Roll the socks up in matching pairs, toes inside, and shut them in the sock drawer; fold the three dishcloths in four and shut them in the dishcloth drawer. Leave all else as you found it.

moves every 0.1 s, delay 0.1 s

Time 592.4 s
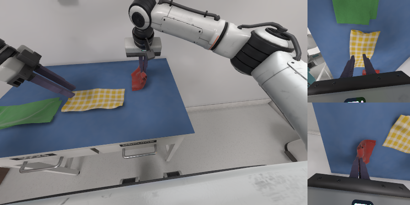C551 R487580359490593536401496484004e563531307 L420578319540591515466500594032e369529239 E493552

R492481498
R493481498
R495482498
R498484497
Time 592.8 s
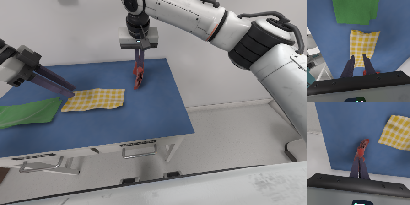C551 R484571358490593536401496484004e559527306 L420578319540591515466500594032e370529239 E493552

R502486496
R504487494
R504488493
R505489493
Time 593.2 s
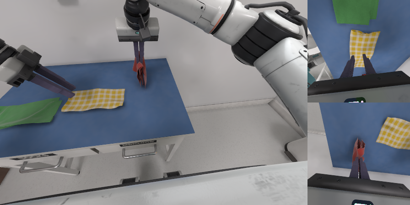C551 R485565356490593537401496484004e559524306 L420578319540590515466500594032e370529239 E493552

R505490493
R504491493
R503494495e503493499
R501497497
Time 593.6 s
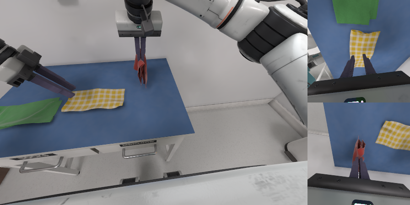C551 R487561353490592537401496484004e561522305 L420578319540590515466500594032e370529239 E493552

hold
R500500500
hold
hold
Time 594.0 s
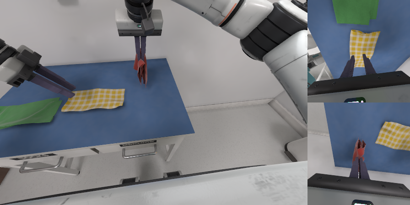C551 R487560353490593537401496484004e562521305 L420578319540590515466500594032e370529239 E493552

hold
hold
hold
hold
hold
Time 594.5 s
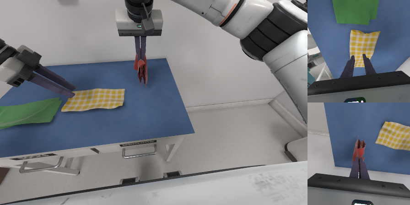C551 R487561353490593537401496484004e562521305 L420578319540590515466500594032e370529239 E493552

B499500500
B493500500
B481500500
B468500500
B456500501
